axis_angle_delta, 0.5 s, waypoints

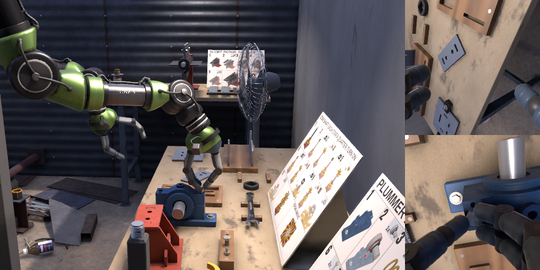R 524 -8 915, -3 -1 -100, -100 7 3, 4, tips 0 -12 146, 12 10 147, -12 10 147. L 282 244 938, 70 14 -70, -68 -19 -71, 80, tips 0 50 145, 12 -48 146, -12 -48 146. Base. Camera 599 -1113 1350, -6 96 -27, 100 7 0

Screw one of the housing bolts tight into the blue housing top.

right position: 0.2 0.0 -0.9; rotation: 0.03 -0.11 0.99 16.5; gripper: 0.4; thumb: 0.0 0.0 0.0; index: 0.0 0.0 0.0; middle: 0.0 0.0 0.0
left position: -0.1 0.0 0.0; rotation: -0.18 -0.95 0.24 0.1; gripper: 8.0; thumb: 0.0 0.0 0.0; index: 0.0 0.0 0.0; middle: 0.0 0.0 0.0
base: 0.0 0.0 0.0
